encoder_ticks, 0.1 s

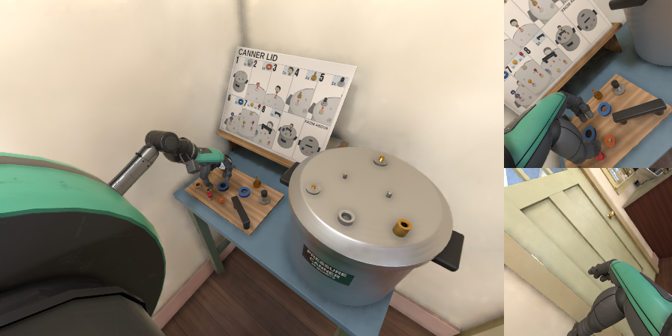R joints -35 0 41 140 31 -20 78, 365 -452 282, 96 22 -17, 23 -97 6, 96, tips 15 -12 123, 21 106 124, 4 106 125, -13 107 122, -28 104 102. L joints -15 43 29 109 61 -67 -21, 410 453 116, 0 -1 -100, -98 22 0, 40, tips 15 -20 124, 24 -74 125, 6 -75 125, -10 -40 66, -21 -39 60. Torso joints 249. Base. Head 38 38. Camera 120 53 606, 55 48 -68, 61 -79 -7
1647,2050,2520,3646,2402,1819,2934,96,15,-12,123,21,106,124,4,106,125,-13,107,122,-28,104,102,1875,2533,2377,3284,2745,1291,1807,40,15,-20,124,24,-74,125,6,-75,125,-10,-40,66,-21,-39,60,249,0,0,2048,2478,2479

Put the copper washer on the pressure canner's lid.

1647,2050,2519,3646,2402,1819,2934,96,15,-12,123,21,106,124,4,106,125,-13,107,122,-28,104,102,1874,2525,2365,3271,2738,1310,1794,42,15,-18,124,24,-75,125,6,-75,125,-10,-40,66,-21,-39,60,249,0,0,2048,2477,2479
